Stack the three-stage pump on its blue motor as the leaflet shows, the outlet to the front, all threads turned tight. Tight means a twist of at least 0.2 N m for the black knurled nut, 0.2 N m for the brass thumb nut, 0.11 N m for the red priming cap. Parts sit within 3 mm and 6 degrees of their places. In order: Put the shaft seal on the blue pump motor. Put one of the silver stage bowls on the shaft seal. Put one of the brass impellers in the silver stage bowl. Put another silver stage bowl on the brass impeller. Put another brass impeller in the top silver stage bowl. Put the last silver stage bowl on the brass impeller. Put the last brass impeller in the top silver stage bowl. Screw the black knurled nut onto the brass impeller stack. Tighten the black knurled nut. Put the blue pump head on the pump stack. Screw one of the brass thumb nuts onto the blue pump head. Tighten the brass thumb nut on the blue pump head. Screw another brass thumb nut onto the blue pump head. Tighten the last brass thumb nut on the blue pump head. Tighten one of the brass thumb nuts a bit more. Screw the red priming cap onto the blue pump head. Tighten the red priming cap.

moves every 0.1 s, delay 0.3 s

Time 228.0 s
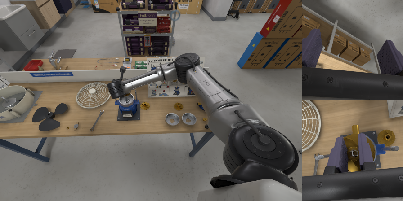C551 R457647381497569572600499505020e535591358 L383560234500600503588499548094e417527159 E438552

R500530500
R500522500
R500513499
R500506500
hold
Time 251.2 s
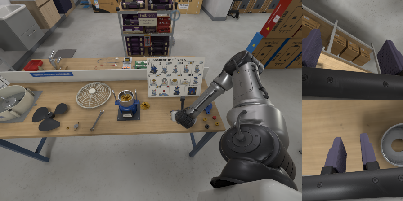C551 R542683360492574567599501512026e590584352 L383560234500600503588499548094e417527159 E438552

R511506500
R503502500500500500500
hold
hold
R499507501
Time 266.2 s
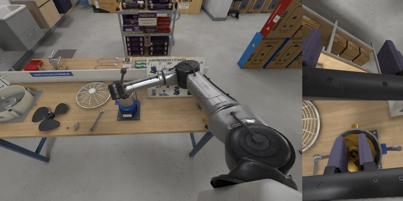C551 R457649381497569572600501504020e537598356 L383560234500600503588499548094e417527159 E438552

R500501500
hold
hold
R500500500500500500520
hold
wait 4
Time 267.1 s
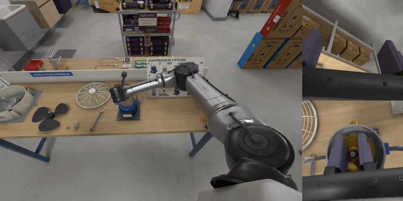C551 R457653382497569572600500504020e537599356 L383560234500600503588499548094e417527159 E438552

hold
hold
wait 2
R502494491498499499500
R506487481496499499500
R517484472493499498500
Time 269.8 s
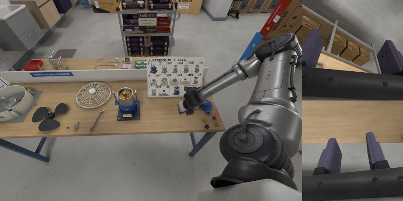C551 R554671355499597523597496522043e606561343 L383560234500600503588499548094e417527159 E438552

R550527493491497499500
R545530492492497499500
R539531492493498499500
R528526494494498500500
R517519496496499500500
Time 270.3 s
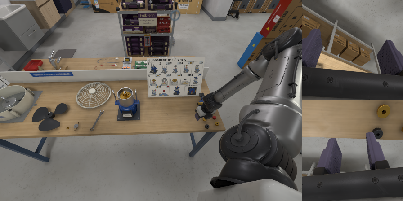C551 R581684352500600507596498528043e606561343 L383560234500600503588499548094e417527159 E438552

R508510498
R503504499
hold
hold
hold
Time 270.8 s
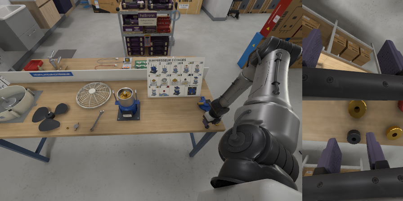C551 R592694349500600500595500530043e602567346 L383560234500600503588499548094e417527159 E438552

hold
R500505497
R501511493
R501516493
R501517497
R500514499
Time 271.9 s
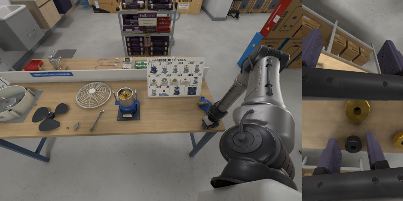C551 R593703347500600500595500530043e600575348 L383560234500600503588499548094e417527159 E438552

R500500500500500500460
R500500500500500500460
hold
R500500500500500500462
hold
hold
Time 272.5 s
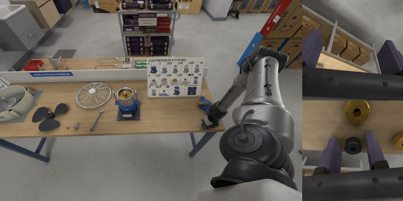C551 R592703347500600500595500530033e600575348 L383560234500600503588499548094e417527159 E438552

hold
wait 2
R497490501500498500500
R491480502500496500500
R481472505500495500500
R469468507500494500500
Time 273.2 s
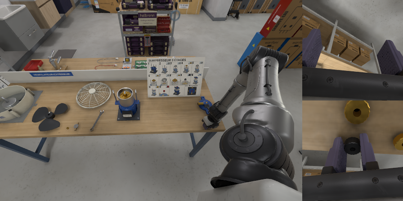C551 R592702347500600500595500530025e601574347 L383560234500600503588499548094e417527159 E438552

R461468509500493500500
R457471510500493500500
R455472510499493500500e502490497
R455473510499493500500e501496498
R454474511500493500500
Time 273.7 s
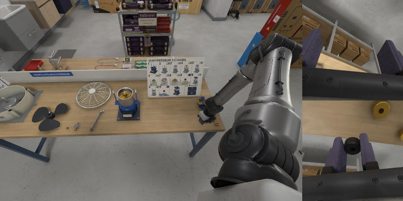C551 R578687350500600500592500540025e601562346 L383560234500600503588499548094e417527159 E438552

R454476511500493500500
R453476511500493501500
R454476511500493501500
R454475511500493500500
R453475511500493500500
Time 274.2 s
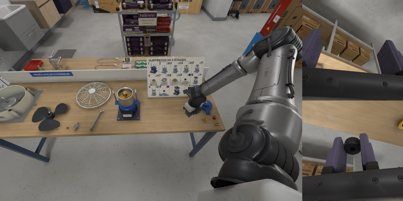C552 R558667358501600500586500551025e605556348 L387554237500600503588499548094e420521162 E438552

R454475512500493500500
R454476512500493500500
R454476511500493500500
R454475511500494500500
R453475511500494500500
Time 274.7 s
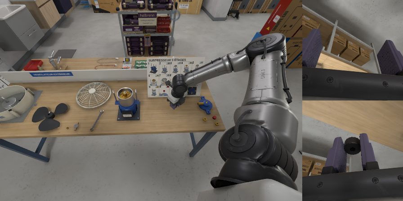C552 R533654364501600499578500562025e600564352 L387554237500600503588499548094e420521162 E438552

R453477511501493500500
R452479511501493501500
R451481511500493501500e459522510
R450485512500493500500
R449488513501492500500
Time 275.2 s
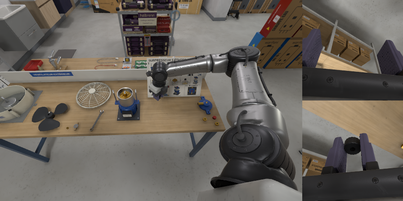C552 R508641370501600500570500572025e585579358 L387554237500600503588499548094e420521162 E438552

R449493512500492500500
R449497512500493500500
R450503511501493500500
R454507510501494500500
R466509508501495500500
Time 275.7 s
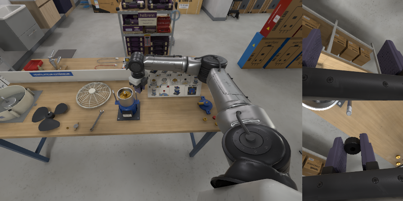C552 R481634376500600499559501581025e558589360 L387554237500600503588499548094e420521162 E438552

R477508506501497501500
R489505504
hold
hold
hold
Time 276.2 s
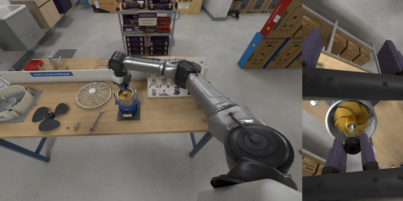C552 R462637381500600500552500585025e540592358 L387554237500600503588499548094e420521163 E438552

hold
R500507500
R501513500
R501515500
R500512501500499500500
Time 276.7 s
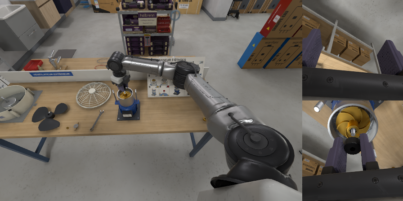C552 R462637381500600500552500585025e540593358 L387554237500600503588499548094e420521162 E438552

R500511501
R500509500500500500500
R500505500
R500501500
hold
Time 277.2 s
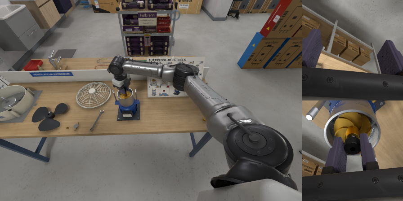C552 R462644381500600500551500586025e540595357 L387554237500600503588499548094e420521162 E438552

hold
R500501500500509500500
R500502500500526500500
R500502500500538500500
R500503500500543500500
R500503500500545500500
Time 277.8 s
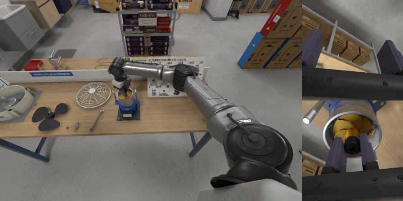C552 R462645381500600500560500580025e540596357 L387554237500600503588499548094e420521162 E438552

R500503500500545500500
R500502500500545500500
R499502500500545500500
R499503500500545500500
R499503500500545500500
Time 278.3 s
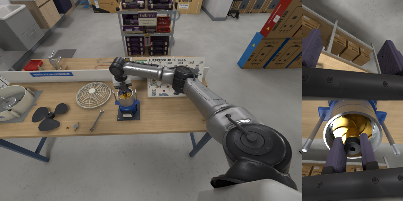C552 R462645381500600500599500513025e540598356 L387554237500600503588499548094e420521162 E438552

R499502500500545500500
R499502500500545500500
R499502500500545500500
R499502500500545500500
R499502500500545500500
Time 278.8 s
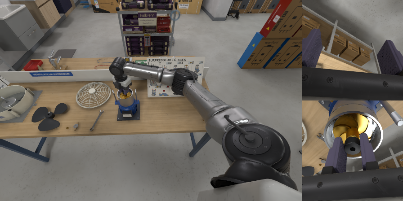C552 R462645381500600500577500436025e540601355 L387554237500600503588499548094e420521162 E438552

R499502500500545500500
R499502500500545500500
R499502500500545500500
R499502501500545500500
R499502501500545500500
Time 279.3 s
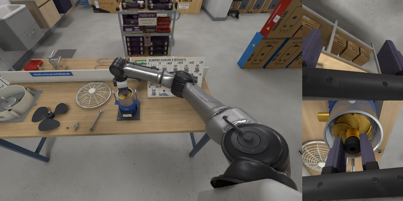C552 R462645381500600500505500400025e539604354 L387554237500600503588499548094e420521162 E438552

R499502501500545500500
R499502501500545500500
R499502501500545500500
R499502501500545500500
R499502501500545500500
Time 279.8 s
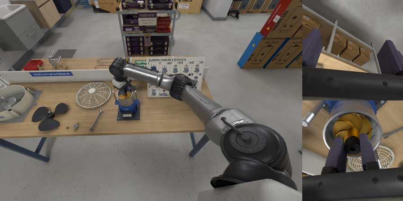C552 R462645381500600500430500429025e538608352 L387554237500600503588499548094e420521163 E438552

R499502501500545500500
R499502501500545500500
R499502501500545500500
R499502501500545500500
R500502501500545500500
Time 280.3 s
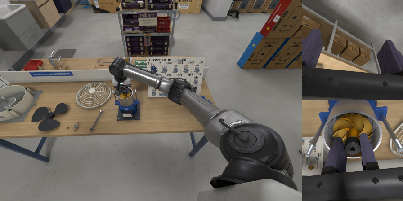C552 R462645381500600500400500503025e536612349 L387554237500600503588499548094e420521163 E438552

R500502501500546500500
R500502501500545500500
R500502501500541500500
R500502501500535500500
R500502501500524500500
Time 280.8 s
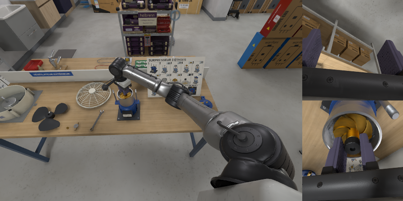C552 R462645381500600500435500576025e534617346 L387554237500600503588499548094e420521163 E438552

R500502501500512500500
hold
hold
R500500500
hold
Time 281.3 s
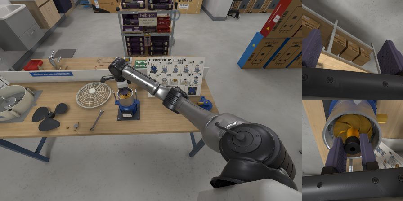C552 R462645381500600500474500597025e532619344 L387554237500600503588499548094e420521163 E438552

hold
hold
R500500500500500500510
R500500500500500500509
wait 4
R500500500500499500500
R500501501500485500500
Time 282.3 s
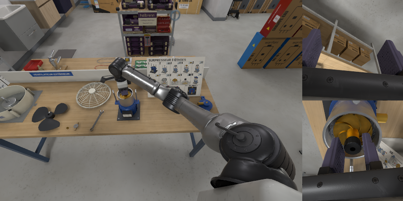C552 R462645381500600500474500597034e532619344 L387554237500600503588499548094e420521162 E438552

R500502501500468500500
R500501501500454500500
R500500500500446500500
R500500500500442500500
R500500500500441500500
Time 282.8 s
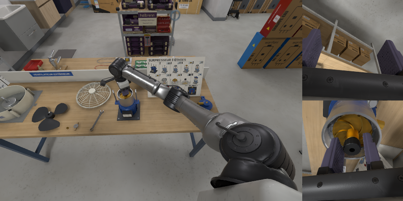C552 R462646381500600500438500578034e533617345 L387554237500600503588499548094e420521163 E438552

R500500500499441500500
R500500500499442500500
R500500500500442500500e506487508
R500499500500442500500
R501499501500441500500
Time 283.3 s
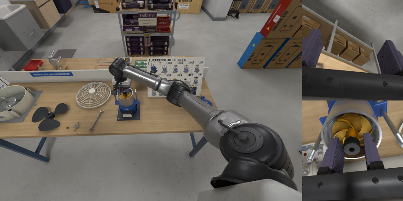C552 R462646381500600500402500481034e536612349 L387554237500600503588499548094e420521163 E438552

R500500500500441500500
R500500500500442500500
R500500500499442500500
R500499500499441500500
R500500500500441500500
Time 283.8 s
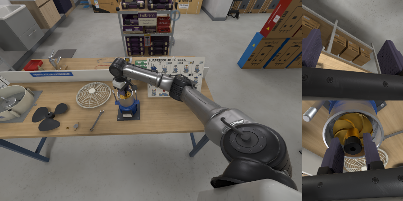C552 R462646381500600500471500404034e538607353 L387554237500600503588499548094e420521162 E438552

R500500500500442501500
R500500500500442500500
R500499500500442500500
R500499500500441500500
R500500500500441500500
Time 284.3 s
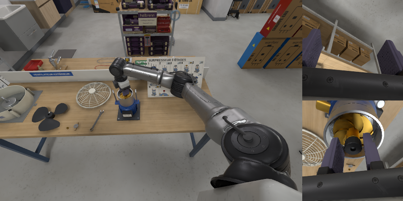C552 R462645381500600500571500429034e539603354 L387554237500600503588499548094e420521162 E438552

R500500500500441500500
R500500500500442500500
R500499500500443500500
R501500500500451500500
R500500500499463500466
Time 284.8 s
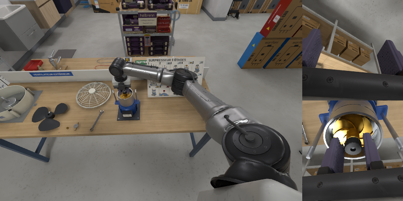C552 R462645381500600500595500530034e540600356 L387554237500600503588499548094e420521162 E438552

R500500500499479500500
hold
hold
R500500500500500500500
hold
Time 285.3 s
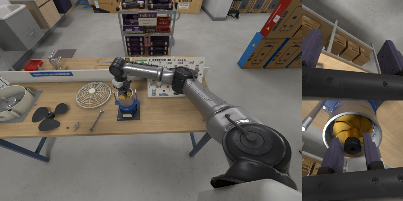C552 R462645381501600499564500576034e540598356 L387554237500600503588499548094e420521162 E438552

hold
hold
R500500500500518500500e501498501
R500500500501538500500
R500500500501551500500
R500500500500557500500
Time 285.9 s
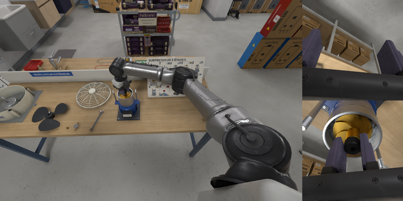C552 R462645381501600499567500575025e540598356 L387554237500600503588499548094e420521162 E438552

R500500500500560500500
R500500500500560500500
R500500500500560500500
R500500500500560500500
R500500500500560499500
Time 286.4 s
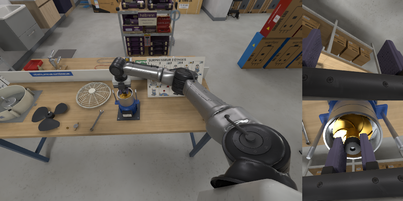C552 R462645381500600500599500485025e540601355 L387554237500600503588499548094e420521163 E438552

R500500500500561499500
R499500500500561500500
R499500501500560500500e498505497
R499500501500560500500
R499500501500561500500
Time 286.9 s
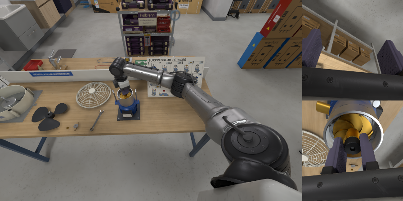C552 R462645381500600500529500404025e539605353 L387554237500600503588499548094e420521163 E438552

R499500501500560500500
R499500501500560500500
R499500501500561500500
R500500501500561500500
R500500501500560500500e497508495
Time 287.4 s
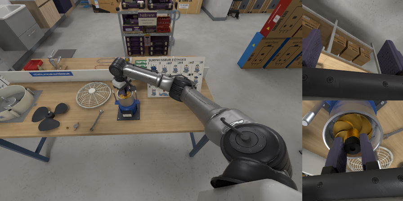C552 R462645381500600500427500431025e537609351 L387554237500600503588499548094e420521163 E438552

R500500501500560500500
R500500501500560500500
R500500501500561500500
R500500501500561500500
R500500501500558500500
